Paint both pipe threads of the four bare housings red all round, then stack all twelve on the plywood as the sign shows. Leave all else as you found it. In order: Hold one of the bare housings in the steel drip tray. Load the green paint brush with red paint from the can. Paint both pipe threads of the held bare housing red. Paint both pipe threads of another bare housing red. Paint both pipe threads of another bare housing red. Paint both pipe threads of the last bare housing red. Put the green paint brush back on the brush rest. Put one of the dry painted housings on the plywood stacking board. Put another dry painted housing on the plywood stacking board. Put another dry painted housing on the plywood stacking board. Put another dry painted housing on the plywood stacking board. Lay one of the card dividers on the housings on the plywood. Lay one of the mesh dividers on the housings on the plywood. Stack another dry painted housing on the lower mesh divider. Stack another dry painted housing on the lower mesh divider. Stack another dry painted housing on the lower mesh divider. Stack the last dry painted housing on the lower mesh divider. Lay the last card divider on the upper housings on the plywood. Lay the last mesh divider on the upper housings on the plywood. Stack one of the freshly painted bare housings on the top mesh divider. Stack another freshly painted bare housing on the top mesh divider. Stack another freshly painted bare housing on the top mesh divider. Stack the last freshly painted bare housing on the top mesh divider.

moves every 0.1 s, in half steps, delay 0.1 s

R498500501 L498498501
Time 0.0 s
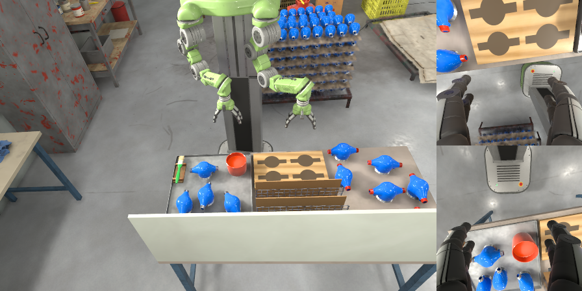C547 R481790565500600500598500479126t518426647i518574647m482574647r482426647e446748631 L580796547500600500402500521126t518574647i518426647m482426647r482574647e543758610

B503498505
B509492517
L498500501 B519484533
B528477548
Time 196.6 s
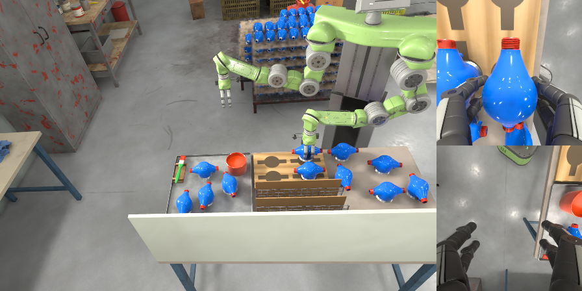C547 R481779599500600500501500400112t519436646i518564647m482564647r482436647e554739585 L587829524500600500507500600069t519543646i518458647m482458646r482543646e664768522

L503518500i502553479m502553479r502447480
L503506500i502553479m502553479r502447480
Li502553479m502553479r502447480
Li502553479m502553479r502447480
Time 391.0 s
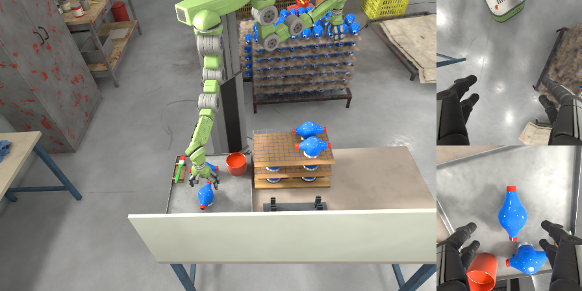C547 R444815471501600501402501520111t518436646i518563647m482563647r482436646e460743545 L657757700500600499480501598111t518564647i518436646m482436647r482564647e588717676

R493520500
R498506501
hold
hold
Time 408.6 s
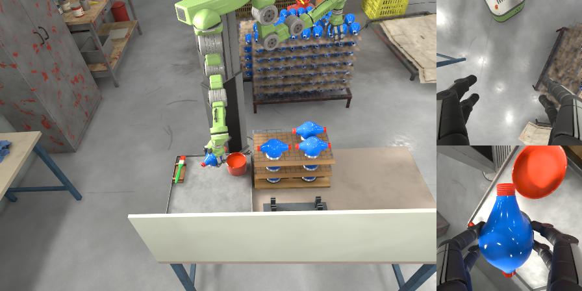C547 R463802507477594523565533432072t520455646i518543646m482543646r482454646e472752569 L657757700500600499480501598111t518564647i518436646m482436647r482564647e588718676

R544458495500462500500
R545456496502462499500
R546458498502462499500
R546458498500462500500
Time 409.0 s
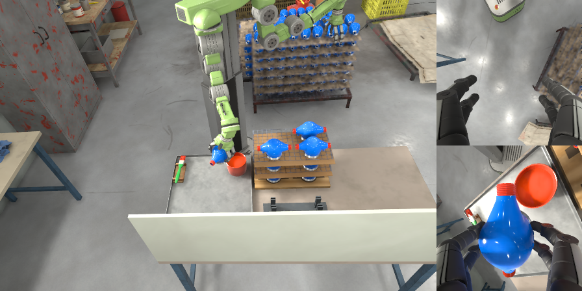C547 R472793506471594516582533453072t520455646i518543646m482543646r482454646e475746570 L657757700500600499480501598111t518564647i518436646m482436647r482564647e588718676

R544460499500460500500
R546460501500460500500i501446479m501445479r501556480
R545462503502462499500
R545462503502462499500
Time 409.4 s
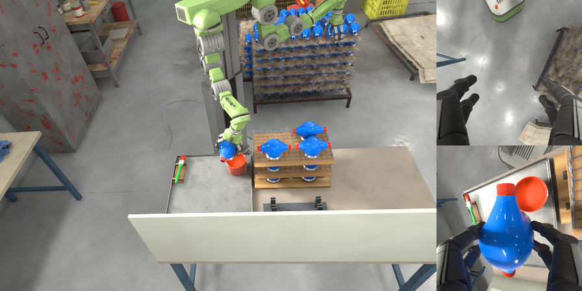C547 R483785505467594506592533482072t520455646i518543646m482543646r482454646e478742572 L657757700500600499480501598111t518564647i518436646m482436647r482564647e588718676

R544464505500462500500
R546464505499462498500
R546466508499462498500
R544466509500462500500
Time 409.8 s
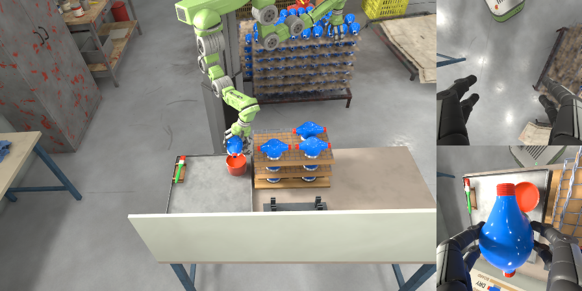C547 R492779506467594498594533505072t520455646i518543646m482543646r482454646e480738574 L657757700500600499480501598111t518564647i518436646m482436647r482564647e588718676

R544468512500462500500
R544468512500462500500
R544470512502462499500i501446479m501445479r501556480e507482510
R544470515502462499500i501446479m501445479r501556480
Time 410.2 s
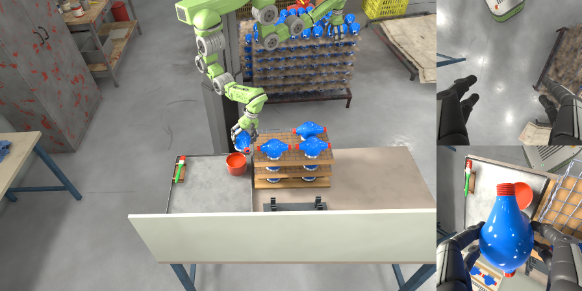C547 R502773508468594489589534531072t520455646i518543646m482543646r482454646e481735577 L657757700500600499480501598111t518564647i518436646m482436647r482564647e588717676

R544472515500462500500i501446479m501445479r501556480
R543474517500462500500i501446479m501445479r501556480
R542474519500460500500i501446479m501445479r501556480e504504509
R540476520499460498500i501446479m501445479r501556480
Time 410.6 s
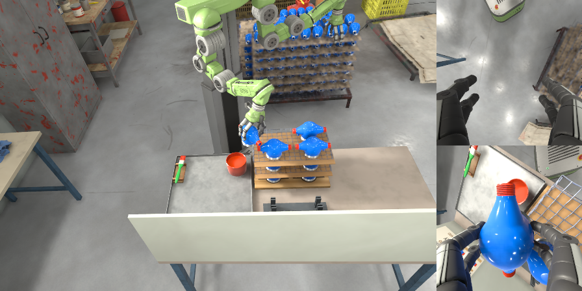C547 R512768511472594481577534555072t520455646i518543646m482543646r482454646e482734579 L657757700500600499480501598111t518564647i518436646m482436647r482564647e588718676

R541478521500462497500i501446479m501445479r501556480
R541478521502462499500i501446479m501445479r501556480
R540484523500462500500i502446479m502445479r502556480
R538486524500462500500i502446479m502445479r502556480
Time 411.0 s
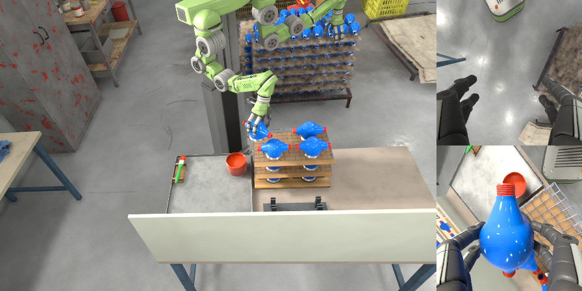C547 R521764515479594474558533574072t520455646i518543646m482543646r482454646e483734581 L657757700500600499480501598111t518564647i518436646m482436647r482564647e588718676

R537490525500462500500i502446479m502445479r502556480
R537492525500462500500i502446479m502445479r502556480
R535498526500460500500i502446479m502445479r502556480
R532502526500462497500i502446479m502445479r502556480
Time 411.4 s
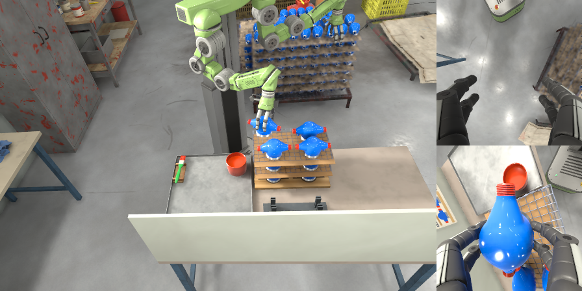C547 R530763519487594469535534587072t520455646i518543646m482543646r482454646e483736583 L657757700500600499480501598111t518564647i518436646m482436647r482564647e588718676

R529512525500464497500i502446479m502445479r502556480
R527520525500464500500i502446479m502445479r502556480
R520530520500472500500i502446479m502445479r502556480
R514536515499480498500i502446479m502445479r502556480
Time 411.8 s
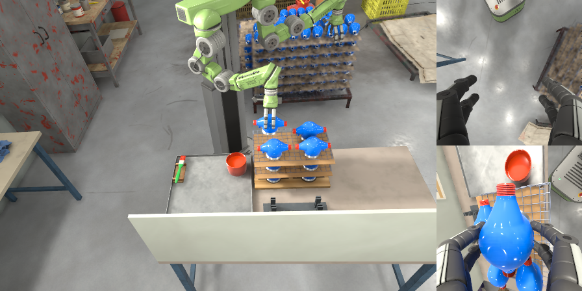C547 R537767524496594467511534594072t520455646i518543646m482543646r482454646e482740585 L657757700500600499480501598111t518564647i518436646m482436647r482564647e588718676

R506536508i502446479m502445479r502556480
R501530504502496499500i502446479m502445479r502556480
R500516503i502446479m502445479r502556480
Rt498536491i502446479m502445479r502556480
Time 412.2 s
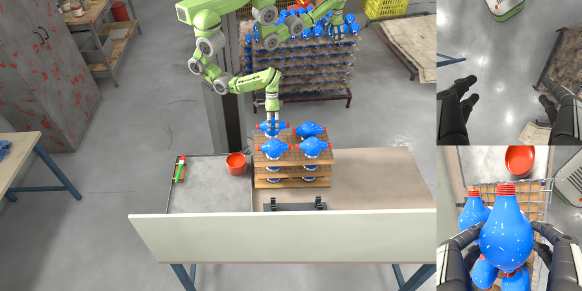C547 R539775526498594467504533594072t520455646i518543646m482543646r482454646e480744586 L657757700500600499480501598111t518564647i518436646m482436647r482564647e588718676

Ri502446479m502445479r502556480
R496496501i502446479m502445479r502556480
Ri502446479m502445478r502556479
Ri502446479m502445478r502556479
